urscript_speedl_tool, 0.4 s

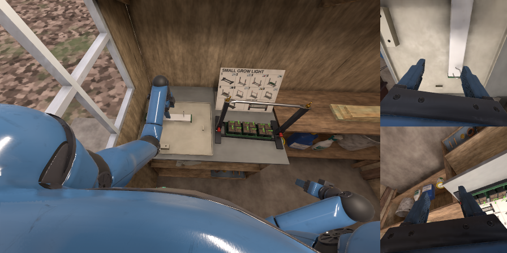R 517 678 99, 18 91 38, -90 0 44, 60. L -125 715 539, 9 100 -2, 22 0 98, 75. Base. Camera 877, 0 86 51, 100 0 0

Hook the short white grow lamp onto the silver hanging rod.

speedl(in_tool([0.037, 0.000, 0.080, 0.00, 0.00, 0.00]), a=5) # right
rq_move(91) # right
speedl(in_tool([0.008, 0.000, 0.088, 0.00, 0.00, 0.00]), a=5) # left
rq_move(52) # left
set_base([0.000, 0.000, 0.000])
